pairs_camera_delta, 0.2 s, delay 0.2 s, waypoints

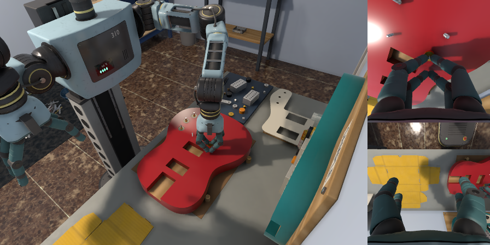R -279 62 482, 7 70 71, 60 -60 53, 112, tips 19 -66 131, 19 66 131, -19 66 131, -19 -66 131. L 88 76 791, 6 76 65, 99 3 -13, 4, tips 19 11 131, 19 -9 132, -19 -7 131, -19 5 131. Base. Camera 684, -7 -71 -71

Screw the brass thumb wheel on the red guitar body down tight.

R: position x=+1 y=+0 z=+0 rotation rx=-0.1 ry=+0.0 rz=+0.0 thumb thumb_x=+0 thumb_y=+0 thumb_z=+0 index index_x=+0 index_y=+0 index_z=+0 middle middle_x=+0 middle_y=+0 middle_z=+0 ring ring_x=+0 ring_y=+0 ring_z=+0 | L: position x=-14 y=-5 z=+13 rotation rx=+4.2 ry=+44.3 rz=+44.7 grip=-4 thumb thumb_x=+0 thumb_y=-18 thumb_z=-9 index index_x=+0 index_y=+25 index_z=-14 middle middle_x=+0 middle_y=+21 middle_z=-13 ring ring_x=+0 ring_y=-22 ring_z=-14 | base forward=+0 left=-1 turn_left=+0.0
